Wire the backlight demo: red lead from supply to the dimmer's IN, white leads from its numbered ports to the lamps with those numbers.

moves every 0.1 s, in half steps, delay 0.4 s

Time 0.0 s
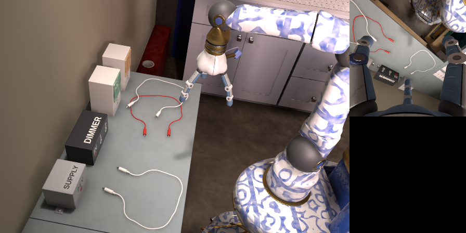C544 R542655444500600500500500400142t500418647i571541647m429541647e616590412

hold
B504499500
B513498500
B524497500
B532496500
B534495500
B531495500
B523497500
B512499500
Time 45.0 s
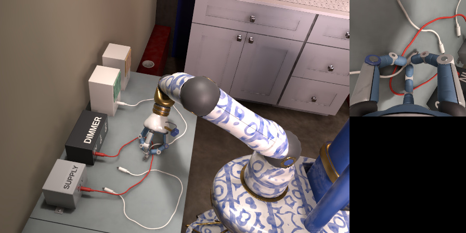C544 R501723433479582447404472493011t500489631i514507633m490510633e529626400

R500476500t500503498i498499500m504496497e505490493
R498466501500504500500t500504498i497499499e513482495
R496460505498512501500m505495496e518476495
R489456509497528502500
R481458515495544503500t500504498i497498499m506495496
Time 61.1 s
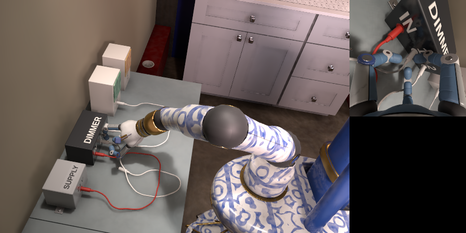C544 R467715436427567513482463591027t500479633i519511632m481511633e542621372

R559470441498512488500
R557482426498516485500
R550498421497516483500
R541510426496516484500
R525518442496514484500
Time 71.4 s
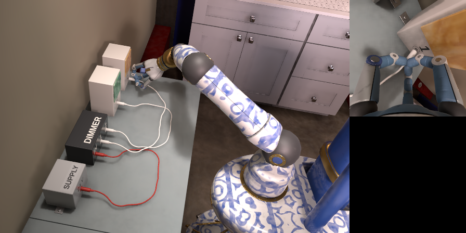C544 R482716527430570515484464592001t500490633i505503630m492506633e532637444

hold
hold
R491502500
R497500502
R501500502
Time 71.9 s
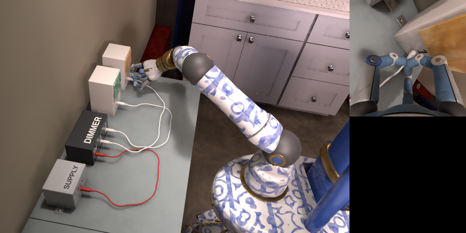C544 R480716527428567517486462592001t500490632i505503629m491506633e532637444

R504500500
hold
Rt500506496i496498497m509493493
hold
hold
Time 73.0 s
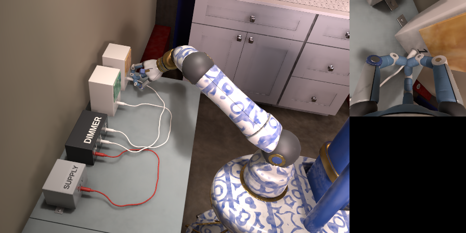C544 R480716527427567516486462591002t500490632i506503630m492506633e533637444

Ri505503500m496502500
Rt500500499i505502501m499500500
R500500500i505503501
R504498500
R517488497498498497500i505503501e499496494
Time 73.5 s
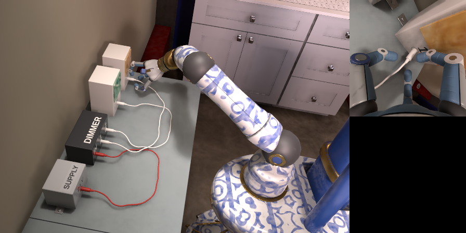C544 R481716527427567516486462591043t500469634i523514632m474516633e533636444

R535474494498498492500e505482488
R553458493497500486500i500499500
R567438492496500481500i498499500
R571424492496500481500
R568416491496500481500e523452476
R560420491495500482500e519462477
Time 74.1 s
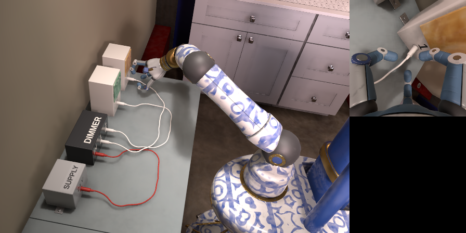C544 R487712526430569515484464592046t500470633i529517633m474515632e534632442

R544432493497500486500
R530452497497500490500
R513478499
hold
R500500500
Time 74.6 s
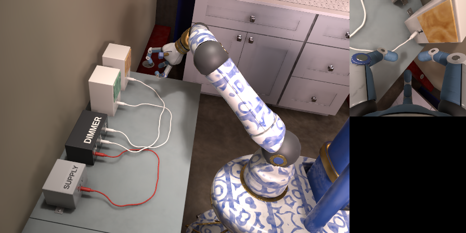C544 R503694524440579513480469593045t500470633i527516633m474515632e539622437

hold
hold
hold
hold
hold
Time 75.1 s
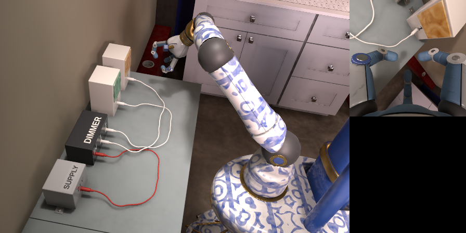C544 R507688523444582512478471593045t500470633i527516633m474515632e541619436

hold
hold
hold
hold
hold
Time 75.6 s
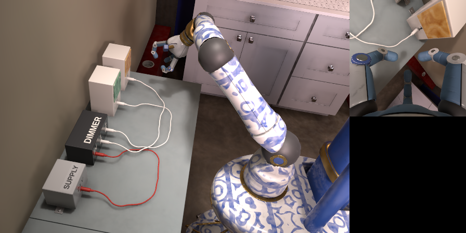C544 R507688523444582512478471593045t500470633i527516633m474515632e541619436

hold
hold
hold
hold
hold
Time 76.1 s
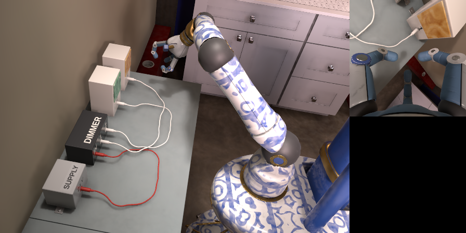C544 R507688523444582512478471593045t500470633i527516633m474515632e541619436

done
